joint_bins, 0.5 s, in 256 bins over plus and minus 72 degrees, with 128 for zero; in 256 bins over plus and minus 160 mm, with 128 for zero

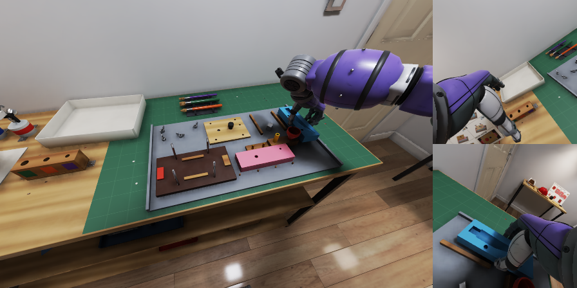R joints 119 59 -99 92 57 -99 126, 537 -424 56, 6 0 -100, -3 -100 0, 50, tips 16 14 124, 20 80 125, 4 80 125, -13 80 121. L joints 142 75 -75 106 87 -92 30, 477 352 328, 0 0 -100, -100 0 0, 96, tips 15 12 123, 21 -106 124, 4 -106 125, -13 -107 122. Torso joints 386. Base. Head -14 48. Camera 177 -19 424, 65 -16 -74, -24 -97 0

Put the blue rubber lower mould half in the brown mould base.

144 130 135 142 134 113 116 94 128 128 128 128 128 128 128 128 128 128 128 128 127 129 127 129 128 129 128 255 128 128 128 128 128 128 128 128 128 128 128 128 131 128 128 128 128 128
